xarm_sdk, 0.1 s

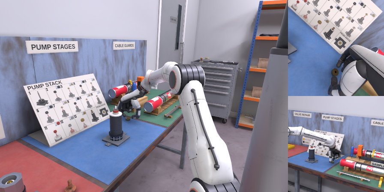R 749 -186 822, 1 0 -100, 87 50 0, 22, tips 24 36 155, 24 97 157, 9 62 106, -14 57 94, -30 55 84. Camera -103 382 1281, 75 -60 -30, -62 -79 3
arm.set_servo_cartesian([749.2, -186.3, 821.6, 179.8, 0.2, 119.8])
arm.set_gripper_position(136)
arm.move_thumb(23.9, 36.2, 154.6)
arm.move_index(23.7, 97.0, 156.9)
arm.move_middle(9.2, 61.6, 105.5)
arm.move_ring(-13.9, 57.0, 93.7)
arm.move_little(-29.9, 55.0, 84.0)

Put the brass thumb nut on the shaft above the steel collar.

arm.set_servo_cartesian([752.1, -186.1, 818.6, 179.8, 0.2, 119.8])
arm.move_thumb(23.7, 36.7, 154.6)
arm.move_index(23.3, 97.0, 156.8)
arm.move_middle(9.2, 61.3, 105.1)
arm.move_ring(-13.9, 57.0, 93.6)
arm.move_little(-29.4, 55.1, 84.1)
